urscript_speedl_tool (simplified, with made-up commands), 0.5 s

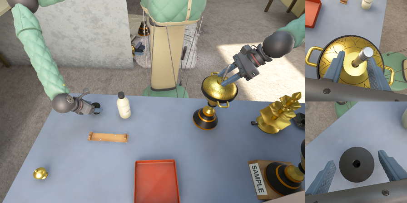R -322 743 556, 33 79 51, 83 0 -55, 81. L 289 483 503, -65 76 0, 0 0 100, 42. Base. Camera 792, 0 78 62, 100 0 0

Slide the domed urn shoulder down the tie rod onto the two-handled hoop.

right: speedl(in_tool([-0.001, 0.001, 0.001, 0.01, 0.01, -0.02]), a=5)
right: rq_move(195)
left: speedl(in_tool([0.001, -0.001, -0.001, 0.00, -0.01, 0.00]), a=5)
left: rq_move(118)
set_base([0.000, 0.000, 0.000])
